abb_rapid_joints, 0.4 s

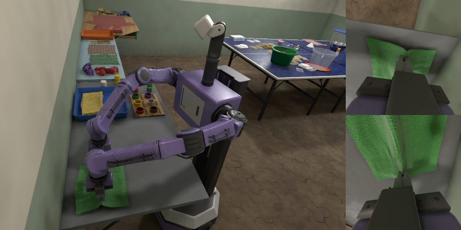R joints 109 -9 37 50 -13 -78 -15, 607 -2 830, 0 0 -100, 96 -26 0, 5. L joints 102 16 53 50 96 87 -105, 659 190 829, 1 0 -100, 97 -26 1, 4. Torso joints 664. Base. Camera 750 751 1632, -47 -68 -57, -86 50 11
T_ROB_R: MoveAbsJ [109.2,-9.3,37.1,50.4,-13.0,-78.4,-14.8], vmax, fine, tool0;
T_ROB_R: g_MoveTo 4.6;
T_ROB_L: MoveAbsJ [101.8,16.4,53.2,50.0,95.8,86.6,-105.1], vmax, fine, tool0;
T_ROB_L: g_MoveTo 4.5;
Set_torso [663.6];
Set_base [0.0,0.0,0.0];

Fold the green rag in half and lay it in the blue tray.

T_ROB_R: MoveAbsJ [117.1,-6.2,41.1,53.7,-11.3,-85.1,-12.6], vmax, fine, tool0;
T_ROB_R: g_MoveTo 3.2;
T_ROB_L: MoveAbsJ [109.9,17.4,53.5,53.0,95.6,93.1,-106.0], vmax, fine, tool0;
T_ROB_L: g_MoveTo 0.9;
